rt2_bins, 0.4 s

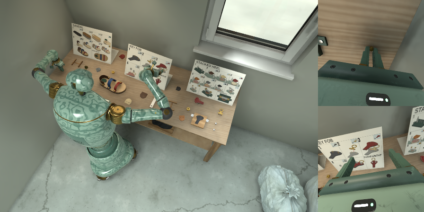R 565 -302 328, 82 0 -58, 1 -100 1, 99. L 439 636 14, -3 0 -100, 6 100 0, 11. Base. Camera -362 -730 1589, 44 19 -88, 39 -92 -1

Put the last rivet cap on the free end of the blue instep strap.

0 128 128 128 128 128 128 25 134 122 147 128 128 128 255 128 128 128
